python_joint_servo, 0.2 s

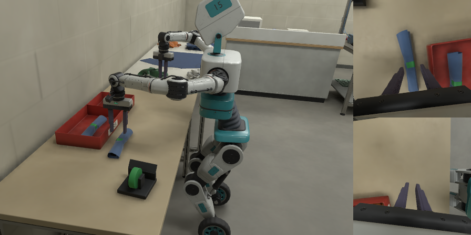R joints 116 50 -99 110 109 -94 -16, 412 -219 178, 0 0 -100, -97 25 0, 22. L joints 106 61 -109 83 98 -86 -69, 501 419 85, 1 0 -100, 100 1 1, 55. Torso joints 294. Base. Camera 41 1673 770, 13 -90 -42, -99 -16 5
right.servo_j([2.017, 0.876, -1.733, 1.924, 1.900, -1.644, -0.279])
right.gripper.move(0.022)
left.servo_j([1.854, 1.072, -1.897, 1.454, 1.709, -1.502, -1.210])
left.gripper.move(0.055)
torso.move(0.294)
base.move(0.000, 0.000, 0.000)

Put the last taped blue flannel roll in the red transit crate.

left.servo_j([1.846, 1.089, -1.900, 1.473, 1.702, -1.498, -1.208])
